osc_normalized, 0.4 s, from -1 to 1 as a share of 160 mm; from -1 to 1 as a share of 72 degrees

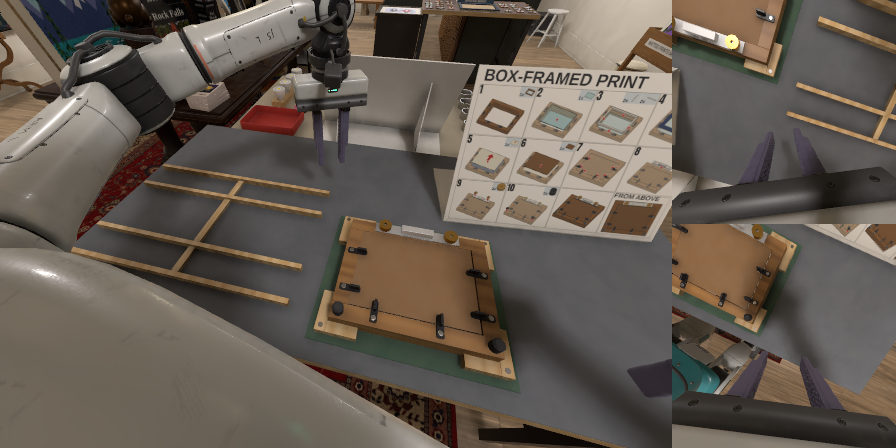R 320 -250 147, 0 0 -100, 51 -86 0, 60. L 559 250 93, -1 0 -100, -63 78 0, 36. Base. Camera 139 34 422, 58 28 -77, 44 -90 0

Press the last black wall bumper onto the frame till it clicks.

done
